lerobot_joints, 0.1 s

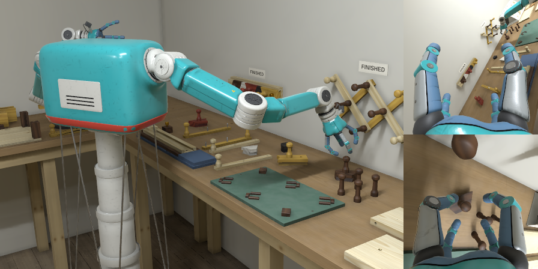R joints -8 65 19 75 -132 68 -56, 330 -799 963, 28 -40 -87, -82 -57 0, 62, tips 0 -38 123, 38 0 123, 0 38 123, -38 0 123. L joints 23 45 21 131 -70 67 -106, 365 221 1316, 33 -94 -7, -94 -33 1, 126, tips 0 73 123, 73 0 123, 0 -73 123, -73 0 123. Torso joints 552. Base. Camera -1353 -1187 1519, 83 48 -29, 49 -87 -3
{"right_j1.pos": -7.9, "right_j2.pos": 65.2, "right_j3.pos": 19.4, "right_j4.pos": 74.8, "right_j5.pos": -132.2, "right_j6.pos": 68.1, "right_j7.pos": -56.0, "right_grip.pos": 49, "right_thumb_x.pos": 0.0, "right_thumb_y.pos": -37.6, "right_thumb_z.pos": 122.9, "right_index_x.pos": 37.5, "right_index_y.pos": 0.0, "right_index_z.pos": 122.9, "right_middle_x.pos": 0.0, "right_middle_y.pos": 37.5, "right_middle_z.pos": 122.9, "right_ring_x.pos": -37.5, "right_ring_y.pos": 0.0, "right_ring_z.pos": 122.9, "left_j1.pos": 22.7, "left_j2.pos": 45.0, "left_j3.pos": 20.6, "left_j4.pos": 130.6, "left_j5.pos": -70.2, "left_j6.pos": 67.3, "left_j7.pos": -105.7, "left_grip.pos": 100, "left_thumb_x.pos": 0.0, "left_thumb_y.pos": 72.7, "left_thumb_z.pos": 123.1, "left_index_x.pos": 72.8, "left_index_y.pos": 0.0, "left_index_z.pos": 123.1, "left_middle_x.pos": 0.0, "left_middle_y.pos": -72.8, "left_middle_z.pos": 123.1, "left_ring_x.pos": -72.8, "left_ring_y.pos": 0.0, "left_ring_z.pos": 123.1, "t1.pos": 552.2, "forward.pos": 0.0, "left.pos": 0.0, "turn_left.pos": 0.0}

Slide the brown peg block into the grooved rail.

{"right_j1.pos": -7.7, "right_j2.pos": 64.8, "right_j3.pos": 19.1, "right_j4.pos": 73.9, "right_j5.pos": -132.5, "right_j6.pos": 67.2, "right_j7.pos": -56.3, "right_grip.pos": 49, "right_thumb_x.pos": 0.0, "right_thumb_y.pos": -37.3, "right_thumb_z.pos": 123.0, "right_index_x.pos": 37.9, "right_index_y.pos": 0.0, "right_index_z.pos": 123.0, "right_middle_x.pos": 0.0, "right_middle_y.pos": 37.9, "right_middle_z.pos": 123.0, "right_ring_x.pos": -37.9, "right_ring_y.pos": 0.0, "right_ring_z.pos": 123.0, "left_j1.pos": 22.7, "left_j2.pos": 45.0, "left_j3.pos": 20.6, "left_j4.pos": 130.5, "left_j5.pos": -70.2, "left_j6.pos": 67.3, "left_j7.pos": -105.7, "left_grip.pos": 100, "left_thumb_x.pos": 0.0, "left_thumb_y.pos": 72.7, "left_thumb_z.pos": 123.1, "left_index_x.pos": 72.8, "left_index_y.pos": 0.0, "left_index_z.pos": 123.1, "left_middle_x.pos": 0.0, "left_middle_y.pos": -72.8, "left_middle_z.pos": 123.1, "left_ring_x.pos": -72.8, "left_ring_y.pos": 0.0, "left_ring_z.pos": 123.1, "t1.pos": 552.2, "forward.pos": 0.0, "left.pos": 0.0, "turn_left.pos": 0.0}
